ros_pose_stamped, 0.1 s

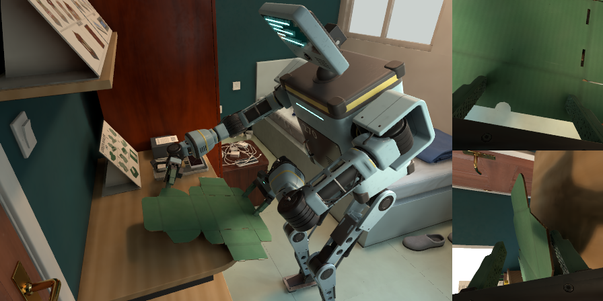R 666 -142 848, 29 94 -20, 31 -29 -91, 62. L 359 -44 756, 71 -1 -71, -1 -100 0, 110. Base. Camera 709 795 1517, -25 -84 -49, -95 31 -3
right_pose: {position: {x: 0.6661, y: -0.1419, z: 0.8481}, orientation: {x: -0.774, y: -0.034, z: -0.214, w: 0.595}}
right_gripper: {position: 0.0618}
left_pose: {position: {x: 0.3587, y: -0.0436, z: 0.7564}, orientation: {x: 0.924, y: -0.003, z: 0.383, w: 0.002}}
left_gripper: {position: 0.1097}
base: {forward: 0.0000, left: 0.0000, turn_left: 0.000}

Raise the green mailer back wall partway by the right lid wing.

right_pose: {position: {x: 0.6679, y: -0.1359, z: 0.8464}, orientation: {x: -0.775, y: -0.033, z: -0.215, w: 0.594}}
left_pose: {position: {x: 0.3588, y: -0.0437, z: 0.7563}, orientation: {x: 0.924, y: -0.003, z: 0.383, w: 0.002}}
left_gripper: {position: 0.1098}
base: {forward: -0.0001, left: -0.0001, turn_left: 0.000}
